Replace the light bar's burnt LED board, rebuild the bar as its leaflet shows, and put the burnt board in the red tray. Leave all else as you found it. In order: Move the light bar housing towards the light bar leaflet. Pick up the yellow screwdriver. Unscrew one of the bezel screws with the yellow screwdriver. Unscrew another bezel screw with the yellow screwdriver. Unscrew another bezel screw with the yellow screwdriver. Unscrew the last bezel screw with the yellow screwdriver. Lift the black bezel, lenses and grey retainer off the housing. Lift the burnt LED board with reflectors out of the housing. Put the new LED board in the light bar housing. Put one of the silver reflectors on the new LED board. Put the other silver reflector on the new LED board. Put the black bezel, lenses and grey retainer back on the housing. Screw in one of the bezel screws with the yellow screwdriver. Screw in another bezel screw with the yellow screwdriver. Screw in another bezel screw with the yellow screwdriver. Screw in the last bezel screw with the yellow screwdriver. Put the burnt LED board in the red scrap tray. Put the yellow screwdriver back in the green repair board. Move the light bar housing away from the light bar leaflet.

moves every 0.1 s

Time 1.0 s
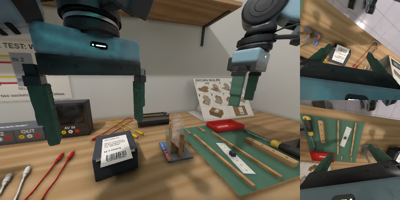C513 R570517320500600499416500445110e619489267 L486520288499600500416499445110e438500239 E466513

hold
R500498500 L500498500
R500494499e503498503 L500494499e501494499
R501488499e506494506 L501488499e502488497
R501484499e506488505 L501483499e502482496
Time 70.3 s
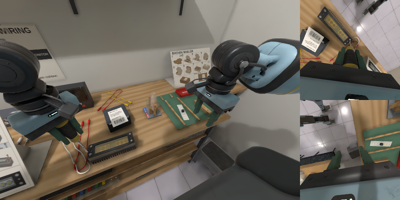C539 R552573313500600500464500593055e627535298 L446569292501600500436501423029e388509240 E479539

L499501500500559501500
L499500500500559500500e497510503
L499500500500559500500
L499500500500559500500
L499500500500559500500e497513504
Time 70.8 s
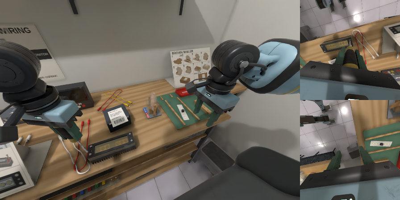C539 R552572313500600500464500593055e627535298 L446570292500600499403500523029e386517243 E479539

L499500501500559500500
L500500501501559500500e499508503
L500501501500560500500
L500500501500559500500
L500500501501559500500e499510503
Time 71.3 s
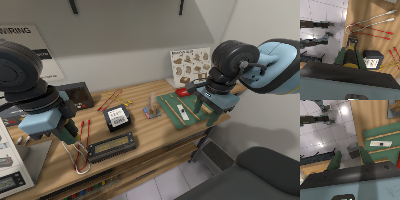C539 R552573313500600500464500593055e627535298 L446570293500600499478501597029e385523245 E479539

L500500501501559500500
L500500500501559501500e499507502
L501500501500559500500
L501500501500560500500e500508503
L501501500500559500500
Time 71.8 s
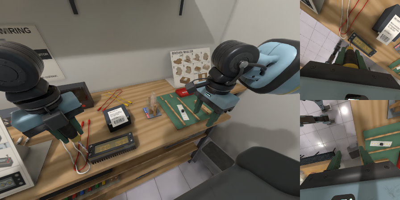C539 R552572313500600500464500593055e627535298 L446570293500600500578500563029e385527246 E479539

L501499500501559500500e500507503
L501499500501557500500
L501502499500545500500
L501504499500529500500e500504501
L500504500500515500500
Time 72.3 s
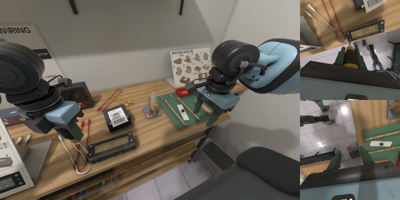C539 R552572313500600500464500593055e627535298 L446570293500600500598500480029e385531247 E479539

L500505500
L500505500
hold
hold
L499503501500475501500
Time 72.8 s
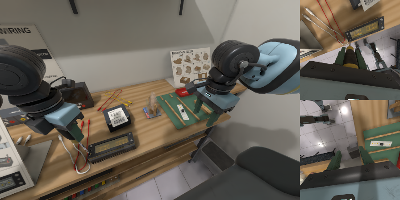C539 R552573313500600500464500593055e626535298 L446571293500600500598500479029e385531248 E479539

L499503501500450501500e500495499
L499502500500441500500
L498502500500440500500e500492498
L499502501500439500500
L499502501500440501500e500491497
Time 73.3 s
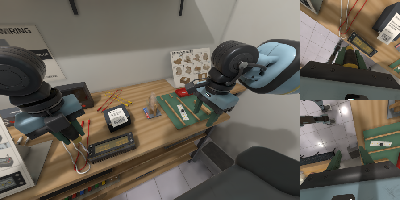C539 R552573313500600500464500593055e626535298 L446572293500600500571500570029e385529247 E479539

L499502500500440501500
L498502500500440500500e500491496
L498502500500440500500
L499502500500440501500e502490498
L499502500500440501500
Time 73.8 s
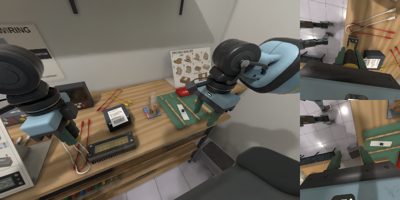C539 R552572313500600500464500593055e626535298 L446571293500600499459501591029e385523245 E479539

L499502500500440501500e501488496
L499502500500439501500
L499502500500440501500
L499502500500440501500e502490497
L500502500500440501500
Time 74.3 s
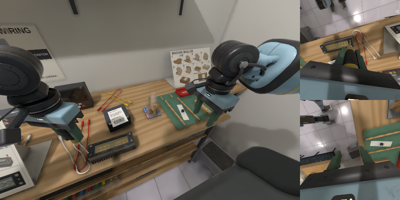C539 R552573313500600500464500593055e626535298 L446571292501600499400501502029e386518243 E479539

L500502500500440501500e503487496
L500502500500440501500
L500502500500440500500e504488497
L500502500500440500500
L500502501500440500500e505487497
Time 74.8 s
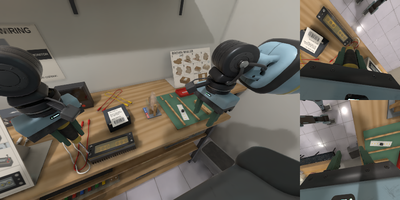C539 R552572313500600500464500593055e626535298 L446571292501600500454501411029e388512241 E479539

L500502501499444500500
L500502501500464500500
L500502500
hold
hold
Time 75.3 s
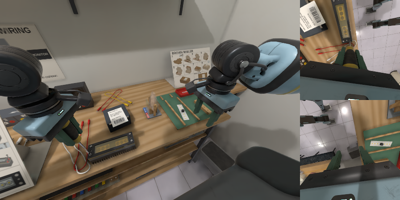C539 R552572313500600500464500593055e626535298 L446571292501600501495501400029e389508240 E479539

L500497500500504500500
L500492500500511501500
L500489500500530501500e500500500
L499489500500548500500e498505501
L498492502500555500500e497509503
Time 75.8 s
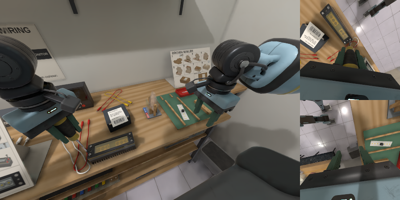C539 R552572313500600500464500593055e626535298 L446567292500600500445501416029e388509240 E479539

L497495505500554500500e498510505
L496498509500553500500e499511507
L495500512500553501500e499513508
L494502513501553501500e500512508
L494505513501553500500e500512507
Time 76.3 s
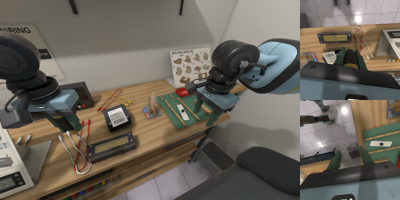C539 R552573313500600500464500593055e626535298 L444567298500600500400500501029e388516244 E479539

L496505510501552500500e499513506
L497506507500549500500e500511506
L498503504500531500500e499506502
hold
hold
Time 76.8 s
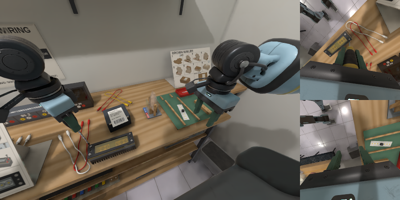C539 R552572313500600500464500593055e627535298 L443568301501600500416501554029e387520246 E479539

hold
L500500500500500500500
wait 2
L502503499
L503506498
L503509499
L501510500
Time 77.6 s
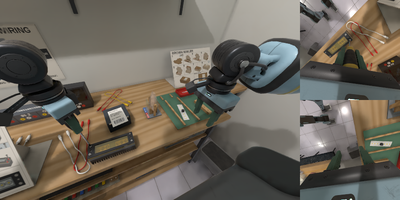C539 R552572313500600500464500593055e627535298 L443571300501600500416500554029e387521246 E479539

L500507500
hold
hold
L500505500500476500500
L501505499500451500500e501494498
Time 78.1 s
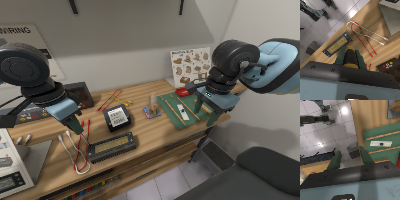C539 R552572313500600500464500593055e626535298 L443571300500600500409500542029e387521247 E479539

L501505499500442499500e501490496
L501505500499441499500
L501504500499440499500
L501504500499440499500e503490498
L501503499500441499500
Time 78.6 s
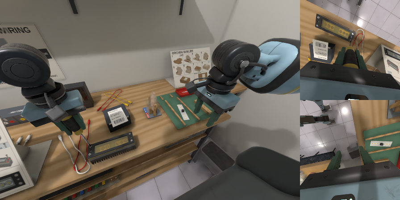C539 R552572313500600500464500593055e626535298 L444572300500600501421500438029e389515245 E479539

L502503499499441500500
L502503500499441499500e505491500
L502503500499444499500
L501503500499465499500
L501503500499487499500
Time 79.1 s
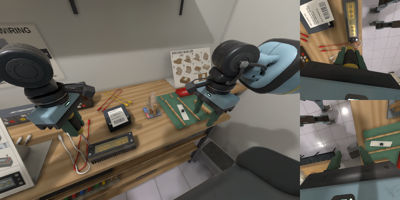C539 R552572313500600500464500593055e626535298 L444572300499600501505501400029e391510244 E479539

hold
L501503499
L501502499499503499500
L500498500499516499500
L499494501499531499500e498503500
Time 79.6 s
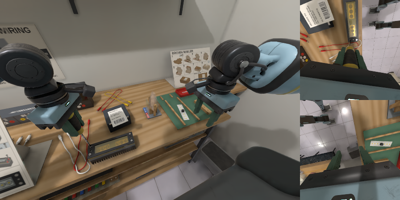C539 R552572313500600500464500593055e627535298 L444572300499600501497501400029e391511245 E479539

L499493500500545499500e497505500
L499496499500554500500e496509501
L499500499500558500500e496511502
L499500501500560500500
L499500501500560500500
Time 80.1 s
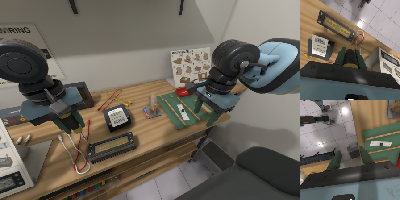C539 R552572313500600500464500593055e627535298 L444570300500600500415500448029e389516245 E479539

L499501500501559500500e497510502
L499500500501559500500
L499500501500559501500
L499500501500559501500e499509503
L500500501500559500500
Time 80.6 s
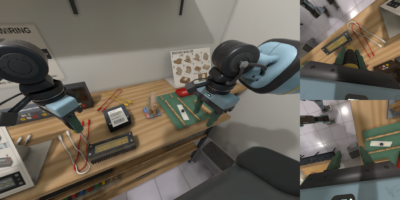C539 R552572313500600500464500593055e627535298 L443570301500600500415500553029e388521247 E479539

L500500501500559500500e499507502
L500500501500559500500
L500500501501559500500
L501501501500559500500e499508502
L501500501500560500500
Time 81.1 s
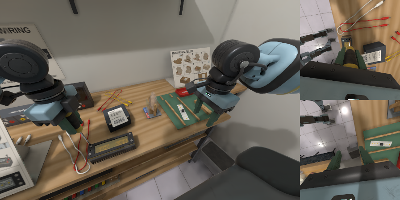C539 R552572313500600500464500593055e627535298 L443570301500600500510500600029e387526248 E479539

L501500500500560500500e501505503
L501500500501559500500
L501500500501559500500
L501500500500559500500e501506503
L501500500500557500500
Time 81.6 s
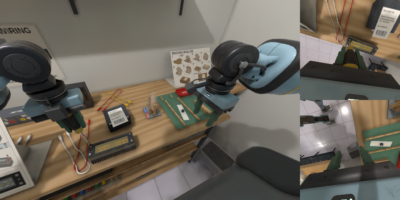C539 R552573313500600500464500593055e627535298 L444570301500600499594500535029e388530250 E479539

L501501500500545500500
L500503499500529500500
L500504500500514500500
L500506500500505500500
hold
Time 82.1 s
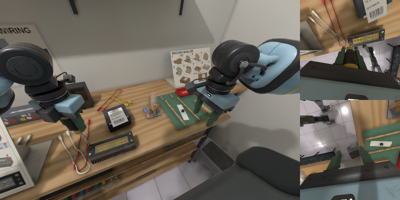C539 R552573313500600500464500593055e627535298 L444572301499600499599501487029e388533251 E479539

hold
hold
L500503500500480499500e499496498
L499503501500459499500
L499503501500447499500
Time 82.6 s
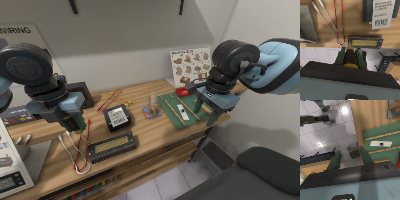C539 R552572313500600500464500593055e626535298 L444572301500600499597500525029e388531250 E479539

L499503501500442500500e499496498
L499503500500440500500
L499503500500440500500e497494496
L499503500500440500500
L500503500500439500500e499492496
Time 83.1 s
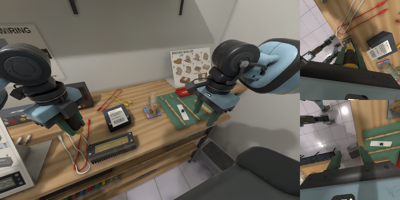C539 R552572313500600500464500593055e626535298 L443572301500600499522501598029e387528249 E479539

L500503500500439500500
L500502500500439500500
L500502500501439500500e499493496
L500502500501439500500
L500502500501439500500e500490496
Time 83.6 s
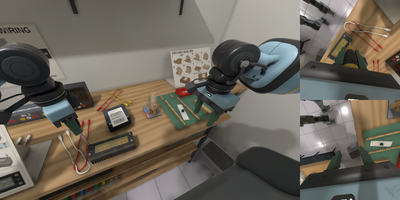C539 R552572313500600500464500593055e626535298 L443571301500600500422500562029e387524248 E479539

L500502500500440500500
L500502500500439500500
L501502500500440500500e502490497
L501502500500440500500
L501502500500440500500
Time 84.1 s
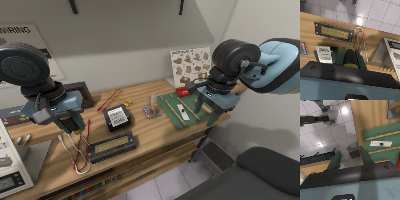C539 R552572313500600500464500593055e626535298 L444571300500600500410500456029e388518246 E479539

L501502501500441500500e503489498
L501502501500440500500
L501502501500440500500
L501502501500443500500e504489498
L501502501500460500500
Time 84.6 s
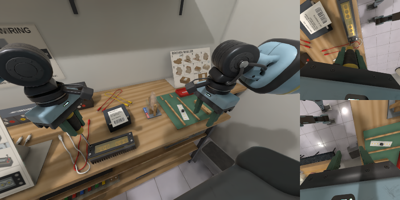C539 R552572313500600500464500593055e626535298 L444572301499600500495500400029e390513245 E479539

L500501501500481500500
L500497500500507500500
L500494500500528499500
L499494499501545499500e497506500
L499497499501555500500e497506500
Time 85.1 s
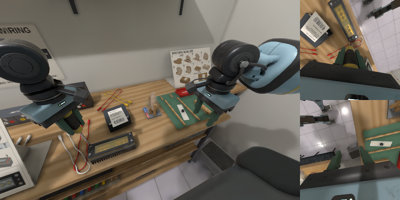C539 R552572313500600500464500593055e627535298 L444570300500600501455501411029e389514245 E479539

L499499499500558501500
L499500500500559501500
L499500501500559500500e497510502
L499501500500559500500
L499500500500559500500
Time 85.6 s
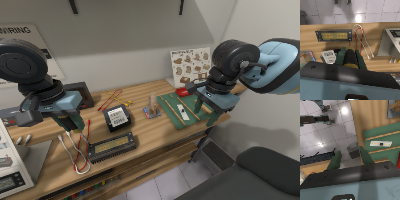C539 R552572313500600500464500593055e627535298 L443570300500600500400500500029e388519246 E479539

L499500500500559500500e498509502
L499500501500559500500
L499500501500559500500
L500501501501560500500e499508502
L500500501501559500500
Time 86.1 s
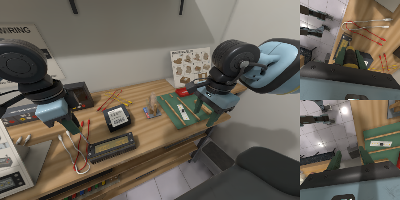C539 R552572313500600500464500593055e627535298 L443570301501600500446501584029e387525247 E479539

L500499501501559501500
L501500501500560501500e501507504
L501501501500560500500
L501500501500559500500e500505503
L501501500500559500500
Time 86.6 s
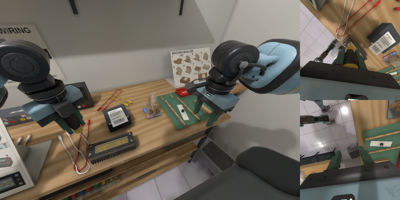C539 R552573313500600500464500593055e627535298 L443570301500600499561500579029e387529249 E479539

L501500500500559500500e501506503
L501500500500559500500
L501500500500557500500e501504502
L501500500501544500500
L500502500501530500500
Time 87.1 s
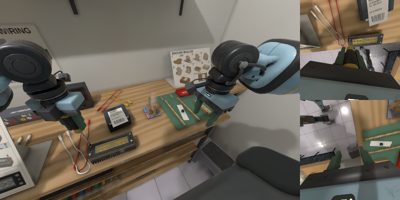C539 R552573313500600500464500593055e626535298 L444571301499600500600501495029e388532251 E479539

L500505499500515500500
L500506500
hold
hold
L500504500500500499500
hold
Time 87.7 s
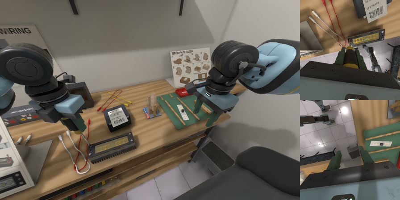C539 R552573313500600500464500593055e626535298 L444572301499600500599501487029e388533251 E479539

L500504500500496500500
L500504501500480500500
L500504501500461500500e499496498
L499503501500448499500e498495497
L499503501500443499500
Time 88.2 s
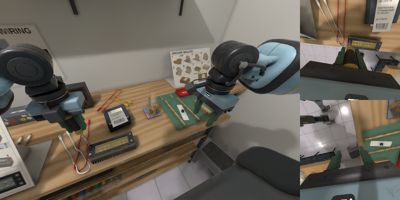C539 R552572313500600500464500593055e627535298 L444571301500600500594500535029e387531250 E479539

L499503500500440500500
L499503500500439500500e498494496
L499503500500440500500
L499503500500440500500e499493498
L500503500500440500500
